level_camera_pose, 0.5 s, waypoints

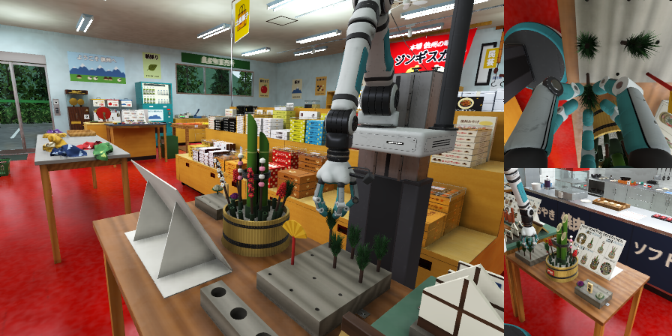R 239 289 752, 0 100 0, -95 0 30, 36, tips 0 -24 146, 24 -8 146, 17 22 146, -16 21 146, -23 -7 146. Base. Camera 1190, 0 22 98, 100 -2 0
R560572438500600500405500530036t500500500i500500500m500500500r500500500l500500500 B500500500

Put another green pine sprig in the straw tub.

R550555437499600505403498525021t500525485i468511478m478470476r520473478l533511476
